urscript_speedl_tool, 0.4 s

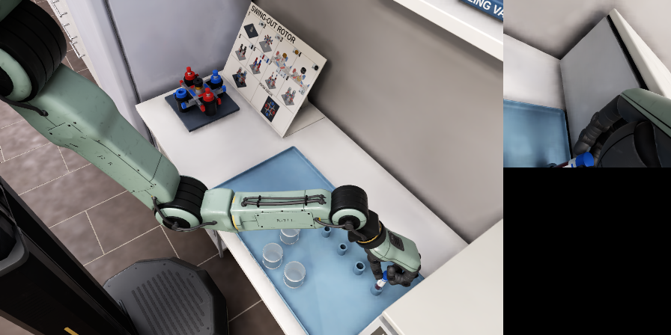R 302 838 337, -1 98 -21, 99 -2 -11, 11, tips 19 41 148, 31 72 150, 8 71 150, -13 49 76. Base. Camera 949, -1 79 62, 100 2 0

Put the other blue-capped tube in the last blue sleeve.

speedl(in_tool([0.099, -0.123, -0.130, -0.06, -0.01, -0.32]), a=5)
rq_move(255)
set_thumb([0.001, 0.007, -0.002])
set_index([-0.001, -0.005, -0.002])
set_middle([0.000, -0.003, -0.002])
set_ring([0.000, 0.003, -0.012])
set_base([0.000, 0.000, 0.000])
